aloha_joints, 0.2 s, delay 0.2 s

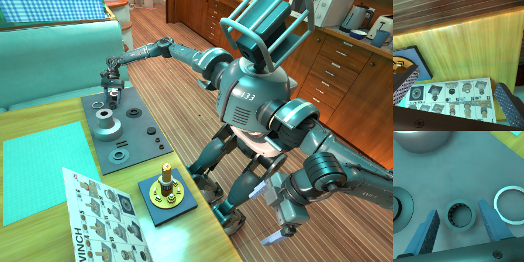R joints 77 82 -99 58 -42 68 -94, 427 -579 49, 34 46 -82, 82 -58 1, 57. L joints 90 100 -64 131 107 -90 4, 317 358 253, 29 -18 -94, 50 86 -1, 110. Torso joints 279. Base. Camera 630 449 772, -45 -57 -68, -83 55 9
[1.578, 1.741, -1.117, 2.289, 1.867, -1.569, 0.074, 1.00, 1.345, 1.431, -1.733, 1.009, -0.735, 1.193, -1.647, 0.52, 0.279, 0.000, 0.000, 0.000]

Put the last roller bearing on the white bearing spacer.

[1.578, 1.741, -1.117, 2.289, 1.867, -1.569, 0.074, 1.00, 1.311, 1.418, -1.738, 0.991, -0.700, 1.169, -1.682, 0.16, 0.279, 0.000, 0.000, 0.000]
